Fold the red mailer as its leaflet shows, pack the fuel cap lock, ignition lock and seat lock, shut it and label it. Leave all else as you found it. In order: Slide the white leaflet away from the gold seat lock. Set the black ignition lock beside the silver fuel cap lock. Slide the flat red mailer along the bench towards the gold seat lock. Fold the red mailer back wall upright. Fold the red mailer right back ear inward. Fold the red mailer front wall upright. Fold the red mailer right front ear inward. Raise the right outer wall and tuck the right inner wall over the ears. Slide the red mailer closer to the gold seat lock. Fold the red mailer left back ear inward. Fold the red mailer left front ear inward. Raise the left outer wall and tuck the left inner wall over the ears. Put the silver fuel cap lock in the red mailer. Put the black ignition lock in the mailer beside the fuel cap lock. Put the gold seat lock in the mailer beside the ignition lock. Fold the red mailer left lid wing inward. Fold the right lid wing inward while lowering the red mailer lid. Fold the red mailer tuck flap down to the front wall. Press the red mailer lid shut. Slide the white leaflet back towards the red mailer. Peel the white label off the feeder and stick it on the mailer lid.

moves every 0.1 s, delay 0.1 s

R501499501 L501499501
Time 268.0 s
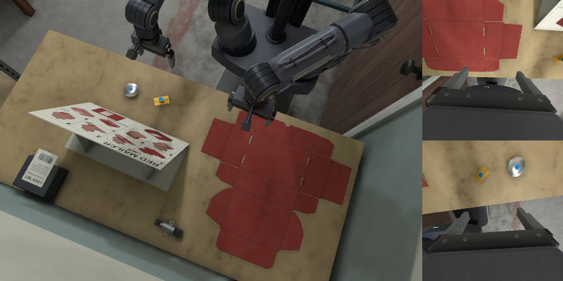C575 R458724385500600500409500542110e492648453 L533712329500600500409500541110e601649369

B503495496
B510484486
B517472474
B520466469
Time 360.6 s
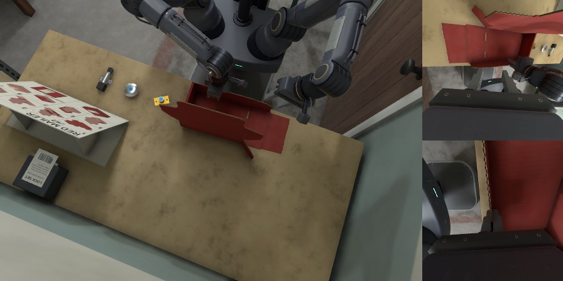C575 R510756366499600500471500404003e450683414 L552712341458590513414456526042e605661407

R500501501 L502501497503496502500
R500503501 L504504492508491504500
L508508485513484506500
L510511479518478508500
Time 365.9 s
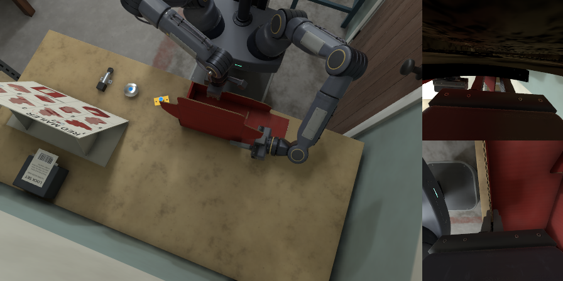C575 R510756366500600501470500405003e450683414 L523751323406521528471500404032e605693364

L500499501500500500493
hold
L500500501500500500493
hold
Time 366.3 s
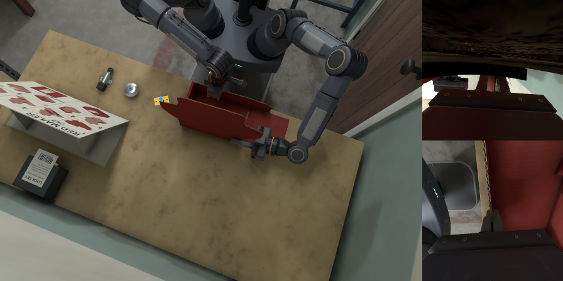C575 R510756366500600501470500405003e450683414 L523751323406521529471500404013e605693364

L500500501500500500497
L500499501
hold
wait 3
L499499501500500500504
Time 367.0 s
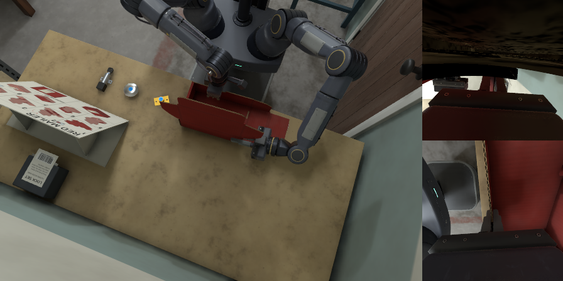C575 R510756366500600501470500405003e450683414 L523751323406521529471500404009e605693364

L499499501500500500511
hold
hold
hold
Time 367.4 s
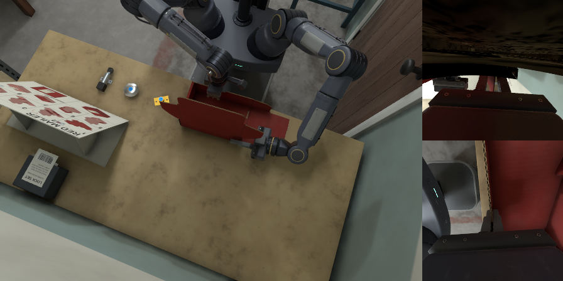C575 R510756366500600501470500405003e450683414 L523751323407521529471500404020e605693364

L501499501
L505499500
L510500499
L519500498
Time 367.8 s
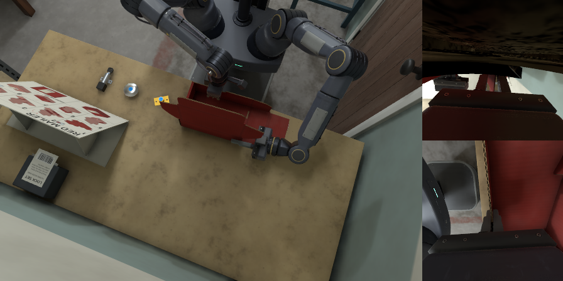C575 R510756366500600501470500405003e450683414 L525751323407521529471500404020e606693364

L527499497
L533498496
L536495499500500500540
L535483513500500500540
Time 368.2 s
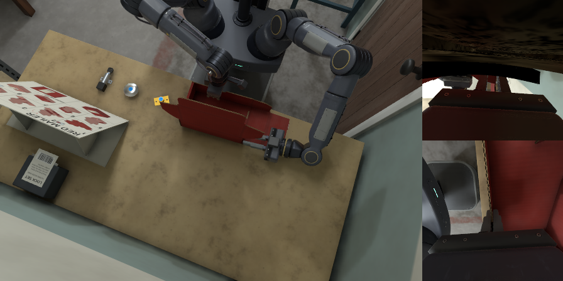C575 R510756366500600501471500404003e450683414 L537751321406521528471500404020e609693366

L528471529500500500540
L524471542500500500540
L522478549500500500528
L521488554
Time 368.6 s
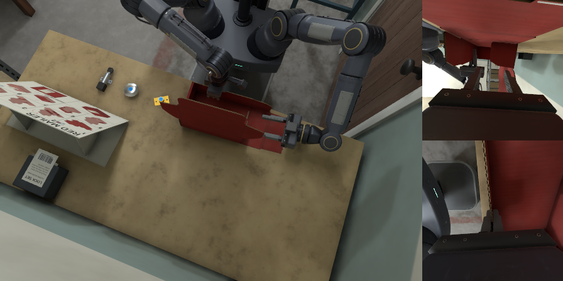C575 R510756366500600501471500404003e450683414 L550740336406521528472500404065e615680382

L519495558500501500500
L517499558
L516502555
L509515541
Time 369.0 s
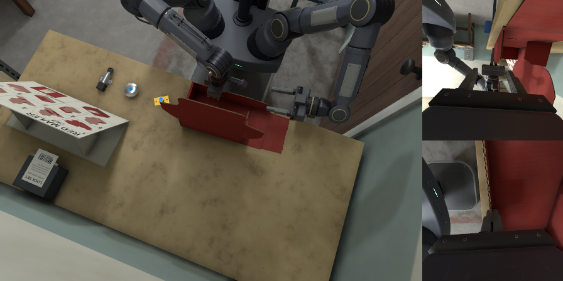C575 R510756366500600501470500404003e450683414 L557739358406521528472500404066e616671394

L501528527
L497529515e510512488
L496521506
L498510502
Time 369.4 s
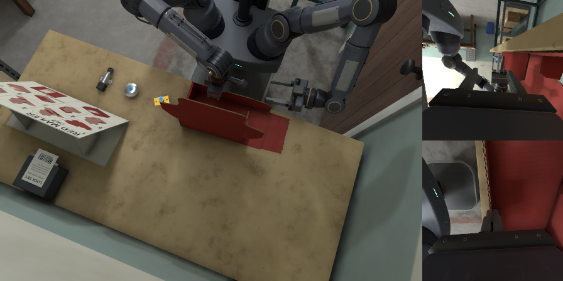C575 R510756366500600500471500404003e450683414 L558749367406520528471500404066e618672396

L499503502
hold
hold
L496500495
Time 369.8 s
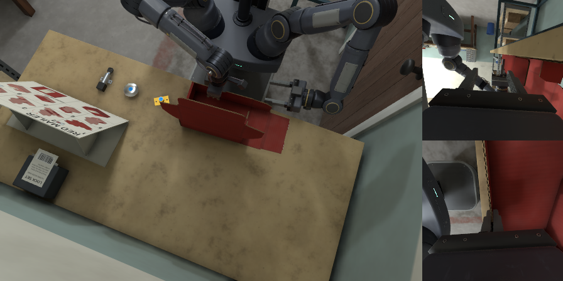C575 R510756366500600500471500404003e450683414 L557750368406521528471500404066e619673394

L492501489
L487501483
L485500480
L482500482
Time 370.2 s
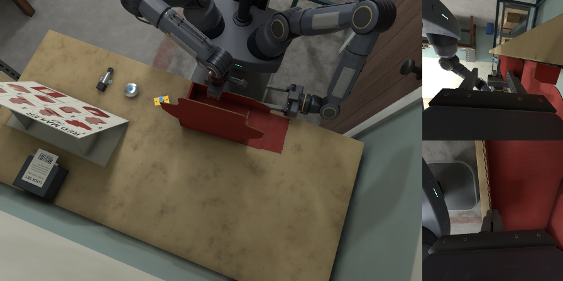C575 R510756366500600500470500405003e450683414 L553751361406521529471500404065e619676390

L478499485
L475499491
L474499497
L474500502
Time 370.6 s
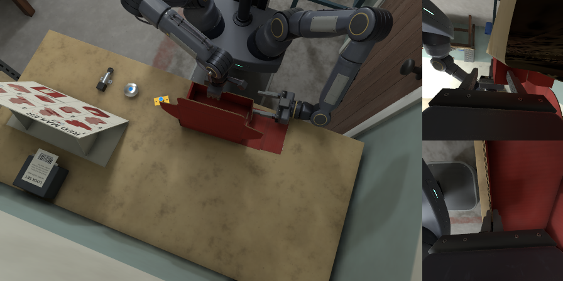C575 R510756366500600500470500405003e450683414 L544751356407521529471500404065e617677386

L476499505
L480499506
L485499505499500500493
L491500504
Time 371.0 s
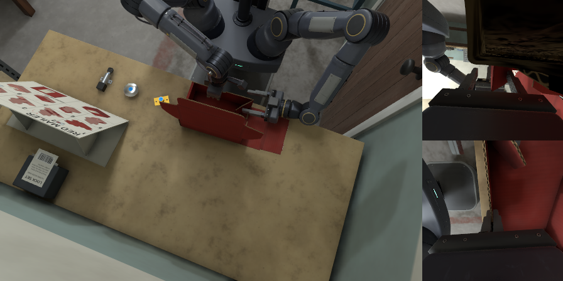C575 R510756366500600500470500405003e450683414 L535751358406521529471500404066e615678384

L497499502500500500500
hold
L500499501500500500493
hold
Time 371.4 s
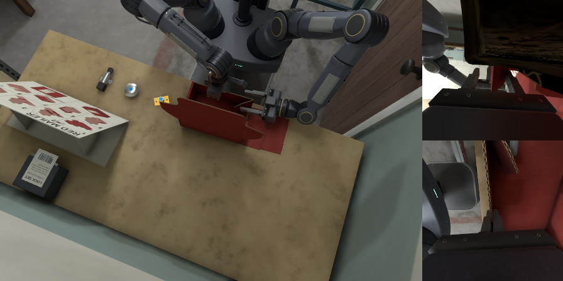C575 R510756366500600500470500405003e450683414 L534751358406521528471500404052e614677384

L500500501500500500493
hold
L500499501500500500493
hold
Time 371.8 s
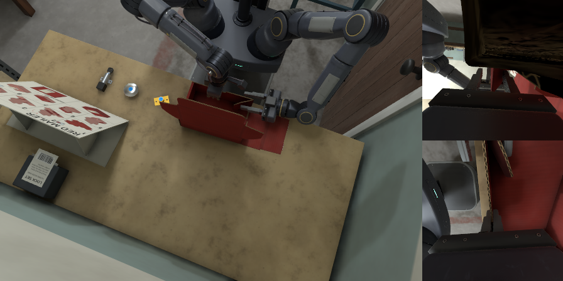C575 R510756366500600500470500405003e450683414 L534751358406521528471500404039e614678384

L500499501500500500493
hold
L500500501500500500493
hold
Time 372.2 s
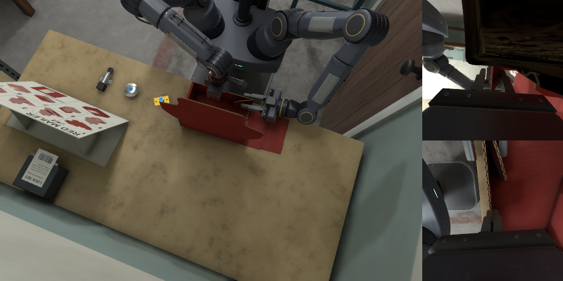C575 R510756366500600500470500405003e450683414 L534751358406521528471500404025e614678384

L500499501500500500493
hold
L499499501499500500493
hold
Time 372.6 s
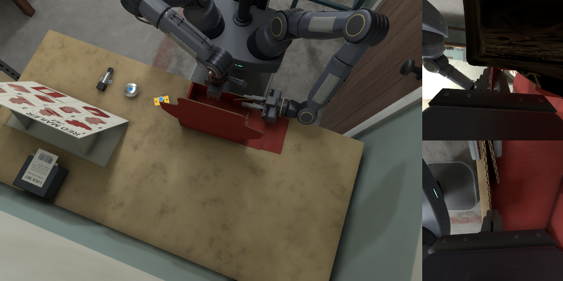C575 R510756366500600500470500405003e450683414 L534751358406521528471500404012e614678384

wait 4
L500499502500501500509
hold
hold
hold
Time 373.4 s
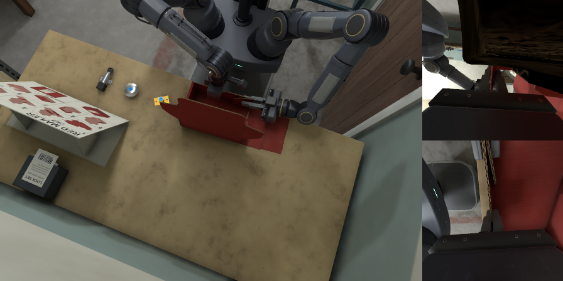C575 R510756366500600500470500404003e450683414 L534751358406521529471500404011e614677384

hold
hold
L500500500
L504500499
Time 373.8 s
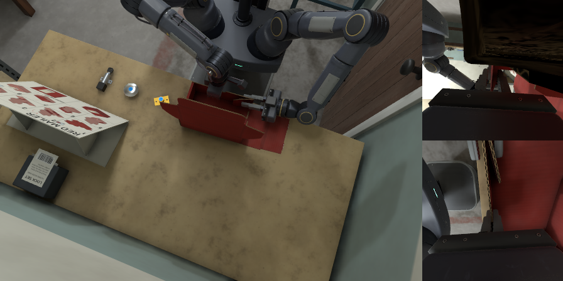C575 R510756366500600500470500404003e450683414 L534751358406521529471500404020e614678384

L510500496
L518499492
L525499489500500499493
L531499487498500499500
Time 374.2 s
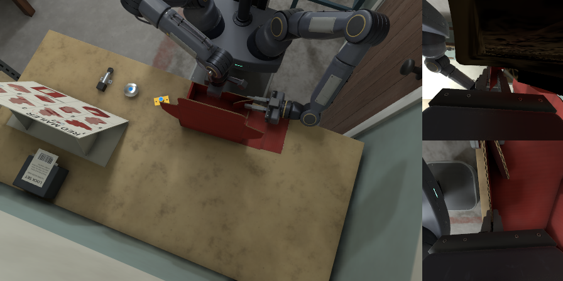C575 R510756366500600500470500404003e450683414 L540751356406521529471500404020e616678384

L535498485494502498500
L531496485485507493500
L525494486476511488495
L520493487471513486500
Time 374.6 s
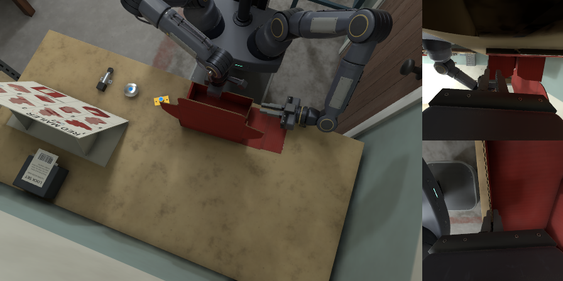C575 R510756366500600500470500404003e450683414 L552750350409528530467491406013e617677386

L518493488471514487497
L519493487470515486500
L518494487472515486500
L518496486474518485500
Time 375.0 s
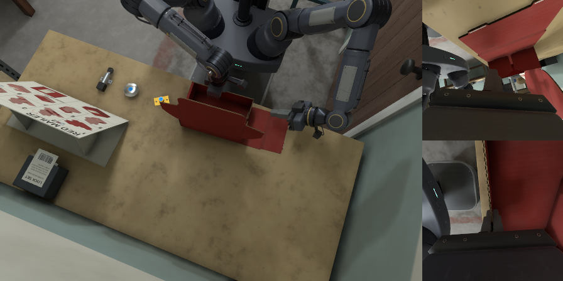C575 R510756366500600500470500404003e450683414 L560748344424558528445464425000e613671393

L516499486478520484500
L515501485480523482500
L514502485482524481500
L514503485483525481500
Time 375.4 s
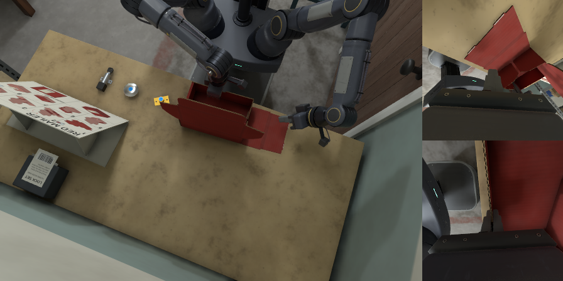C575 R510756366500600500470500404003e450683414 L569747337452585523415461465000e609668395

L514504485484525481500
L514504484484525480500
L514505484484524481500
L513510486485522483500
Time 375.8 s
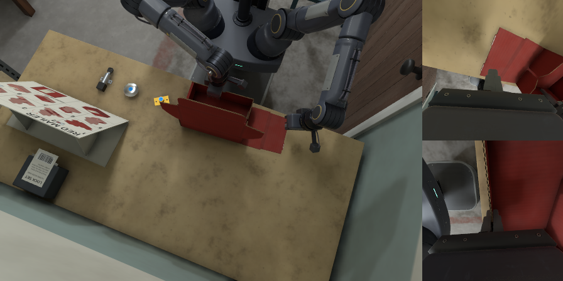C575 R510756366500600500470500404003e450683414 L575749330485598512401484506000e606667394

L510515489487519485500
L505517494493511491500
L501514499e502504494
L500508501
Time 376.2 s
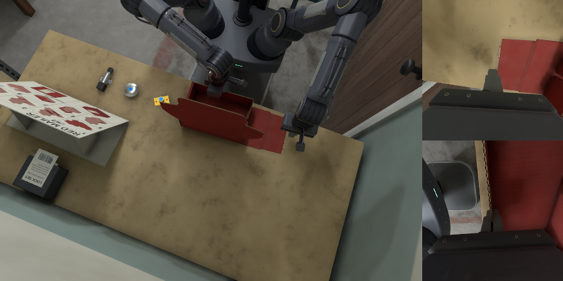C575 R510756366500600500470500404003e450683414 L578755325503600499405503529000e605667392

hold
L499500501
hold
hold
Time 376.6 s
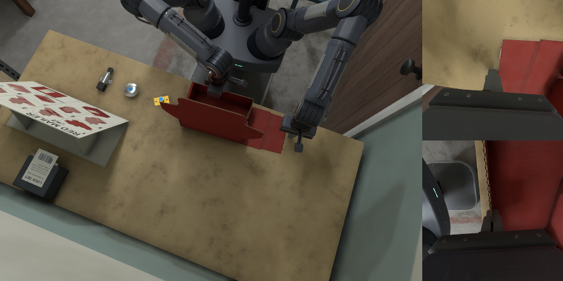C575 R510756366500600500470500404003e450683414 L578757325503600499404503529000e605668392

L499504501
L499510500500501500500
L499511500
L498509501
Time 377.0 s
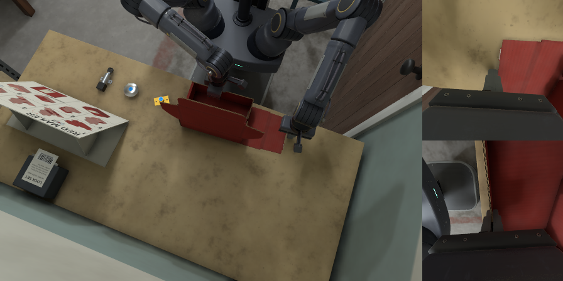C575 R510756366500600500470500404003e450683414 L578759325503600499405503530000e605668391

L495504502
L492500503
L492498503
L494495503
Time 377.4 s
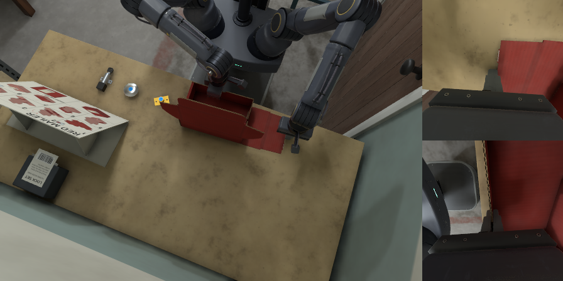C575 R510756366500600500470500404003e450683414 L576761326504600499405504530000e605669390

L494492503
L494491503
L494490503500500501500
L493488504
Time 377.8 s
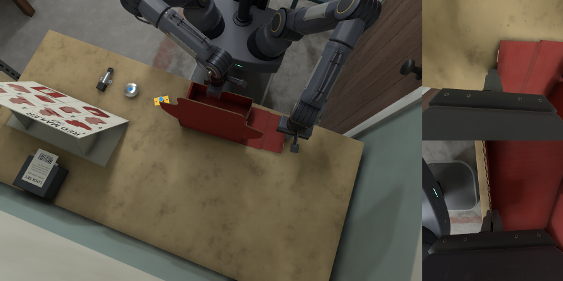C575 R510756366500600500470500405003e450683414 L576759326504600499405504529000e604668391

L492487504
L491488504
L490488504
L490487504
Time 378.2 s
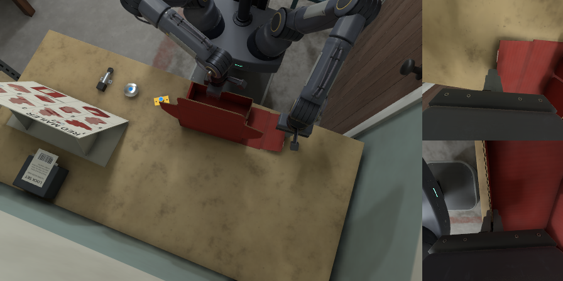C575 R510756366500600500470500405003e450683414 L575754326505600499405505529000e604667393

L489488505501500503500
L489491505502500506500
L490495505504500511500
L490498505505500516500
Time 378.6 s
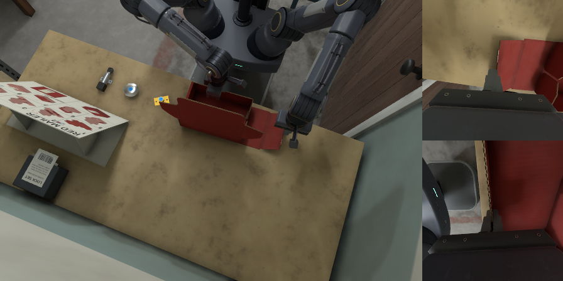C575 R510756366500600500470500405003e450683414 L572750327502600499404502529000e604666394

L488501505506501519500
L487503506506501520500
L488503505506500519500
L490501504506500519500
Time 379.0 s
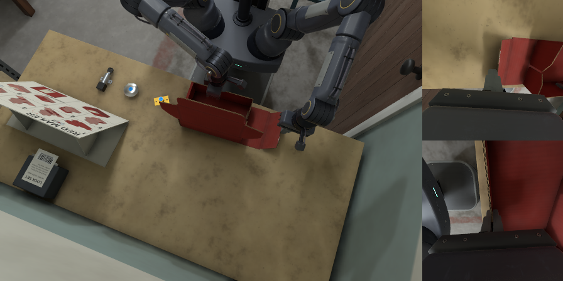C575 R510756366500600500470500405003e450683414 L568750328477597507407476529000e607668394

L490500504506500519500
L490497504505500518500
L488492504504500514500
L485488505503500509522
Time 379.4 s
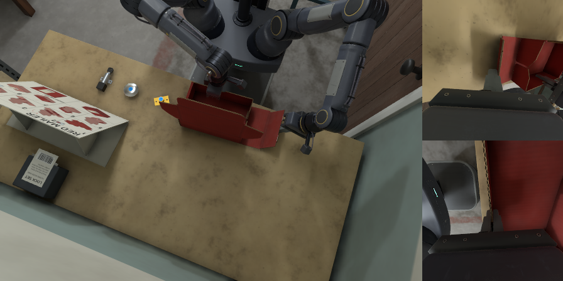C575 R510756366500600500470500405003e450683414 L564750330452587515417450526000e611671392

L482485506
L481483507500500501540
L482484507500500500540
L484488506500500500540
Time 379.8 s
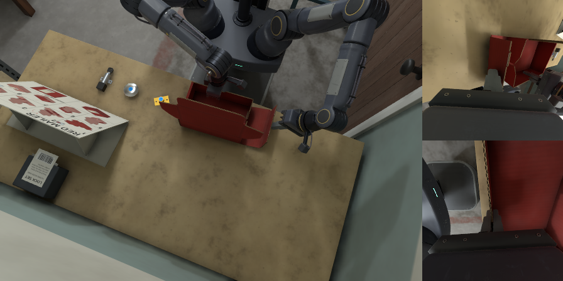C575 R510756366500600500470500405003e450683414 L557743332445582517422443524010e611669393

L485491506500500499540
L485492506499500498534
L483495506499500498500
L481497507499500498503
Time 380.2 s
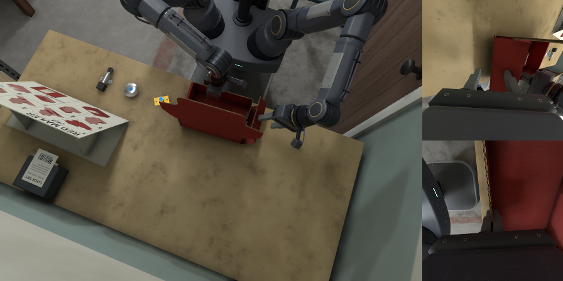C575 R510756366500600500470500405003e450683414 L551740333446583517421444524060e609668394

L478499508
L475500509500501499495
L476502509500501499500
L479505508499500498500
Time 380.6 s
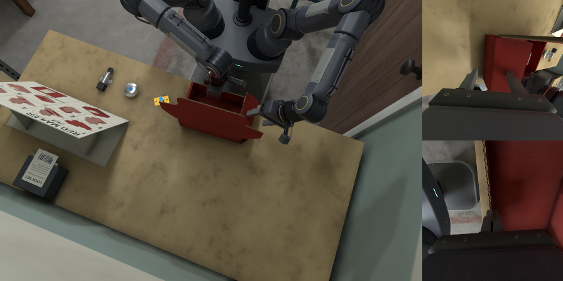C575 R510756366500600500470500405003e450683414 L542739336448584516420446525061e607667394

L481506507499500497500
L484506506498500495500
L488508504498500493500
L492510503497500492495e495502493
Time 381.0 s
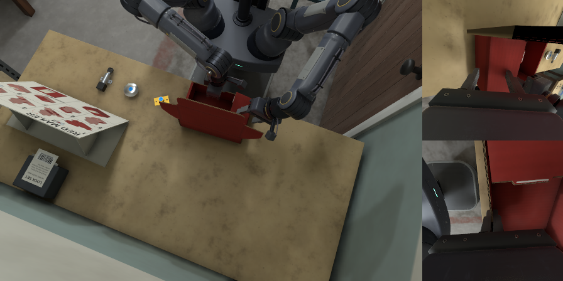C575 R510756366500600500470500405003e450683414 L534741339452586515417450526060e604667392

L496513502497500491500
L499515501496500490487
L499515498491500489500
L496518496485500490488
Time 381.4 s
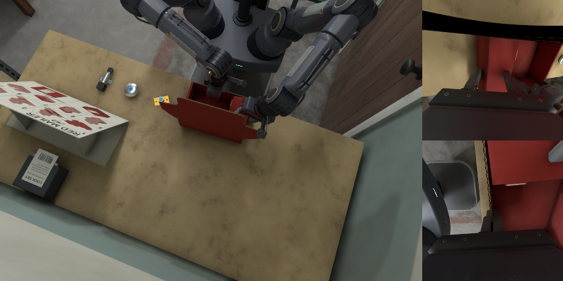C575 R510756366500600500470500405003e450683414 L533746339466594509411465528049e600667390

L496518493481499492500
L496518493481498493490
L499516492481497494490
L499514492480497495490
